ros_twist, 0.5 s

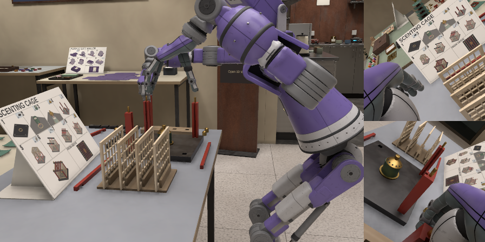R 618 -231 158, 0 0 -100, 9 100 0, 19, tips 15 29 124, 24 64 125, 6 63 125, -10 40 61. L 368 440 325, 0 0 -100, -100 0 0, 96, tips 15 12 123, 21 -106 124, 4 -106 125, -13 -107 122. Base. Camera 177 1373 481, 17 -95 -25, -98 -17 -2

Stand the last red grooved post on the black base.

right_twist: {linear: {x: 0.000, y: 0.000, z: 0.179}, angular: {x: 0.00, y: 0.00, z: 0.00}}
right_gripper: {position: 0.004}
right_thumb: {thumb_x: 0.000, thumb_y: 0.000, thumb_z: 0.000}
right_index: {index_x: 0.000, index_y: 0.000, index_z: 0.000}
right_middle: {middle_x: 0.000, middle_y: 0.000, middle_z: 0.000}
right_ring: {ring_x: 0.000, ring_y: 0.003, ring_z: -0.004}
left_twist: {linear: {x: 0.000, y: 0.000, z: 0.000}, angular: {x: 0.00, y: 0.00, z: 0.00}}
left_gripper: {position: 0.096}
left_thumb: {thumb_x: 0.000, thumb_y: 0.000, thumb_z: 0.000}
left_index: {index_x: 0.000, index_y: 0.000, index_z: 0.000}
left_middle: {middle_x: 0.000, middle_y: 0.000, middle_z: 0.000}
left_ring: {ring_x: 0.000, ring_y: 0.000, ring_z: 0.000}
cmd_vel: {linear: {x: 0.000, y: 0.000}, angular: {z: 0.000}}
